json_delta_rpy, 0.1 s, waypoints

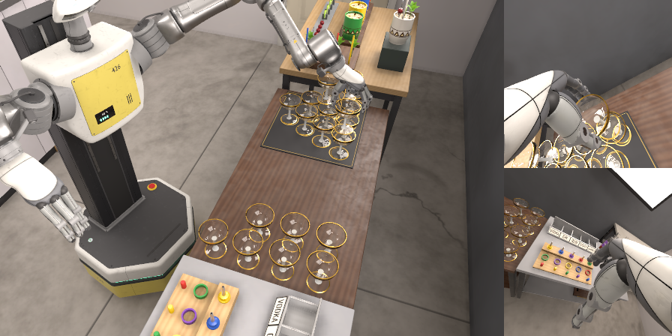R 495 -416 402, 0 0 -100, 100 0 0, 104, tips 9 -10 133, 25 112 135, 7 113 135, -11 113 131. L 743 468 229, 0 0 -100, -92 -38 0, 79, tips 11 -5 134, 26 -99 135, 7 -100 135, -11 -47 60. Base. Camera 1093 -597 1043, -40 57 -72, 82 57 0

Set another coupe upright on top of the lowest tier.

{"right": {"position": {"x": 0.2, "y": -0.3, "z": -0.2}, "rotation": {"roll": -0.2, "pitch": 0.1, "yaw": 0.0}}, "left": {"position": {"x": -30.9, "y": 71.5, "z": -0.2}, "rotation": {"roll": 0.4, "pitch": 0.3, "yaw": 4.4}, "grip": 0.62, "thumb": {"thumb_x": -2.0, "thumb_y": -13.1, "thumb_z": 0.0}, "index": {"index_x": -0.9, "index_y": 6.4, "index_z": 0.3}, "middle": {"middle_x": 0.3, "middle_y": 6.9, "middle_z": -0.1}, "ring": {"ring_x": 0.0, "ring_y": -0.1, "ring_z": 0.0}}}
